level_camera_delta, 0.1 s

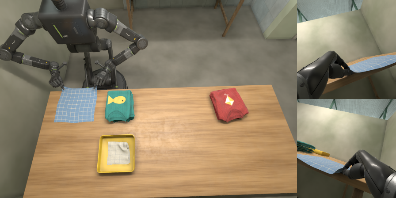R -655 1052 581, 50 49 -71, 2 -83 -55, 0, tips 15 39 125, 17 50 125, 6 45 63, -10 41 57, -22 41 51. L -412 1052 589, -44 49 -75, -2 83 56, 0, tips 14 -39 126, 16 -53 126, 6 -45 63, -10 -42 56, -22 -42 51. Base. Camera 1074, -1 91 42, 100 1 0

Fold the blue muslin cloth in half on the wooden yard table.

R501489492500500500501t502523491i504479491m500500500r500501499l500500500 L499489493t503473490i505525489m500500500r500499500l500500500 B500500500
